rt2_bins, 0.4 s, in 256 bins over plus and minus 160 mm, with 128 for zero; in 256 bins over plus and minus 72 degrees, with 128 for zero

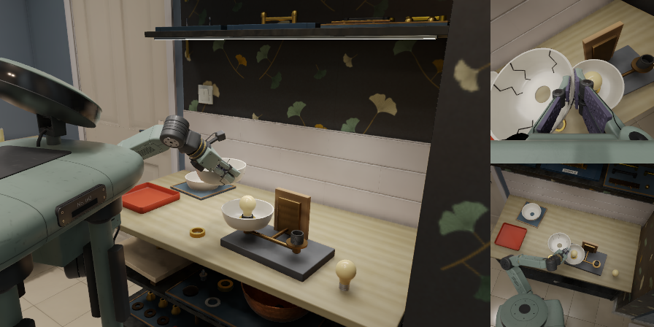R 584 -261 1080, 61 -46 -64, -73 -65 -23, 6. Base. Camera -504 -594 1455, 93 24 -29, 26 -97 1

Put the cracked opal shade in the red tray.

0 171 191 116 128 128 148 255 128 128 128
